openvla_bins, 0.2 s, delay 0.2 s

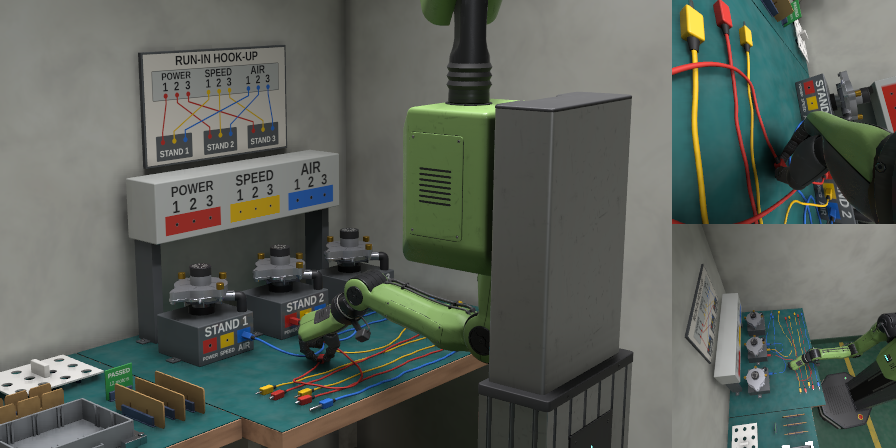R -30 270 2157, 8 70 71, -99 -2 13, 0, tips 14 37 123, 16 58 124, 7 44 70, -10 41 62. Base. Camera 733, -1 -98 -21

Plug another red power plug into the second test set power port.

125 111 122 128 126 128 0 128 128 128 128 128 128 128 128 127 128 129 127 128 128 128
